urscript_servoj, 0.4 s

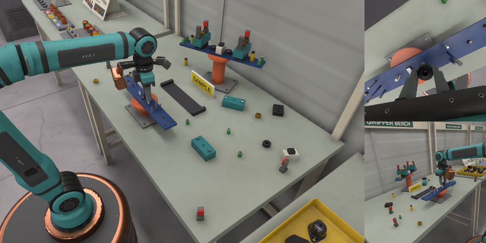R joints -7 -17 114 0 83 -166, 480 51 125, 0 0 -100, -12 -99 0, 31. Base. Camera 221 -806 787, 32 67 -67, 90 -44 0
servoj([-0.1219, -0.2944, 1.9884, -0.0018, 1.4488, -2.9017])
rq_move(184)
set_base([0.000, 0.000, 0.0000])

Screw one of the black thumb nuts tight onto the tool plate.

servoj([-0.1272, -0.2874, 1.9920, 0.0027, 1.4352, -2.9283])
rq_move(255)
set_base([0.000, 0.000, 0.0002])
